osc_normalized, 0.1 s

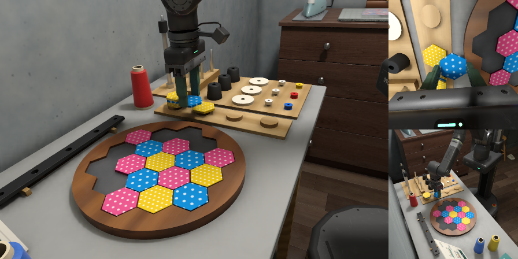R 646 11 71, 0 0 -100, 33 94 0, 54. Camera 556 608 334, 12 -85 -51, -99 -10 -7

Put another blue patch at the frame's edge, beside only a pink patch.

[0.089, 0.122, 0.018, -0.003, 0.004, -0.014, 0.10]
